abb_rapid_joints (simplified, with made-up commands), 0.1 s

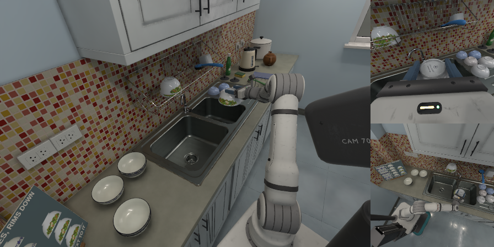R joints 55 33 94 107 53 52, 607 -481 1095, 98 -7 -18, -7 -100 -3, 65. Torso joints 446. Base. Camera -4 398 1630, 63 -50 -59, -67 -74 -8
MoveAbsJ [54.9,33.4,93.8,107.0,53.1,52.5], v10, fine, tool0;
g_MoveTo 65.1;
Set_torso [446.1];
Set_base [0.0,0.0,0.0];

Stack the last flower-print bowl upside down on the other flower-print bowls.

MoveAbsJ [50.1,29.8,91.5,103.5,49.5,59.7], v500, fine, tool0;
g_MoveTo 54.1;
Set_base [0.2,0.0,0.0];
